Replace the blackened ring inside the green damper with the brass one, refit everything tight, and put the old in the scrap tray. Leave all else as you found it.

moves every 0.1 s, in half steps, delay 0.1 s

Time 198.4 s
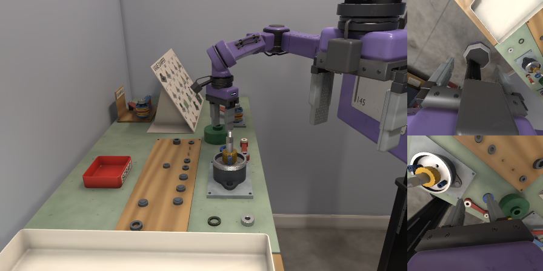C524 R510604489500600500440501580049e566545551 L546548347500600500450500586094e610519300

R490546676501554501500
R492526666501552501500
R491512649503546500500
R493504618501538499500
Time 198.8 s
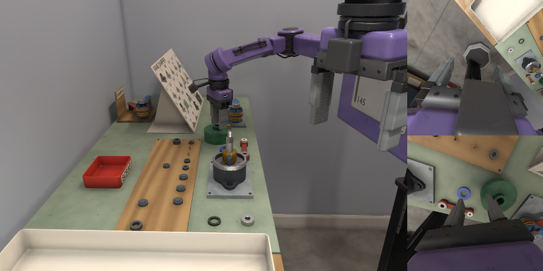C524 R509610514500600499464500593049e581547558 L546548348500600500450500586094e610519300

R495500586501528499500
R497500552
R498500528501510501500
hold
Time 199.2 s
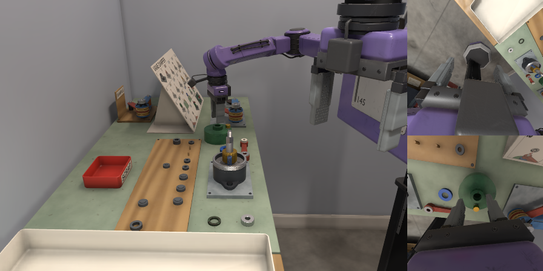C524 R509610526500600500475500597049e585548559 L546548348500600499450500586094e610519300

hold
R500498500500500500500
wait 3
R500514500500496500500
R500528500500494500500
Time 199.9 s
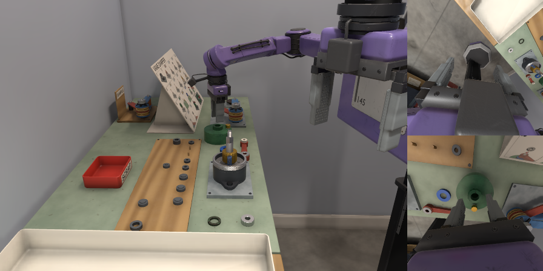C524 R508610526500600500476500597049e585548559 L546548348500600499450500586094e610519300

R500544500
R500550500
R500542500
R500528500
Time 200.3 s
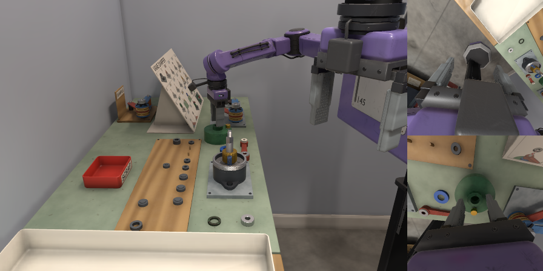C524 R508615526500600500474500597049e585548559 L546548348500600499450500586094e610519300

R500514500
R500506500500500500478
hold
hold
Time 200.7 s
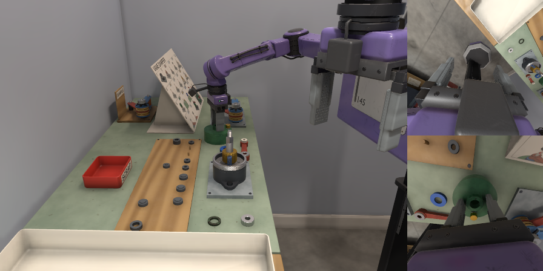C524 R508619526500600500474500596036e584549559 L546548348500600499450500586094e610519300

hold
R500498500
R500486500
R501468496500498500500
R501430482500490500500
R505394460500478500500
